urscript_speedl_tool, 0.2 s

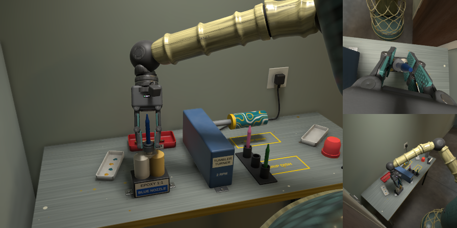R -64 452 780, 3 86 -51, -100 0 -6, 31. Camera 613, 0 43 90, 100 1 0

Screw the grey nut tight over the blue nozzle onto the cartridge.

speedl(in_tool([-0.005, 0.018, -0.003, -1.05, -0.01, 1.76]), a=5)
rq_move(207)
